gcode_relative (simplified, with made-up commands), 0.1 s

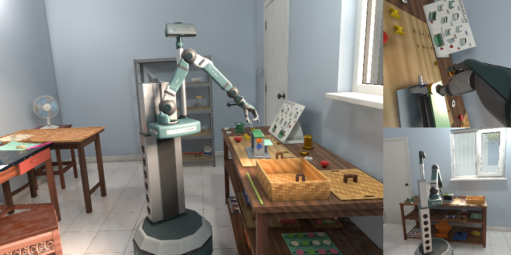R 300 490 198, 33 -1 -94, 4 100 0, 26, tips 28 37 124, 26 108 123, 5 49 104. Base. Camera 1685 -710 543, -86 47 -20, 48 87 -5

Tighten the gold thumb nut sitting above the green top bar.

G91 G1 X0.0 Y0.0 Z0.0 A0.0 B0.0 C0.0 S96.0
M100 (thumb) -1.8 -2.1 -1.1
M100 (middle) -0.7 2.4 0.1
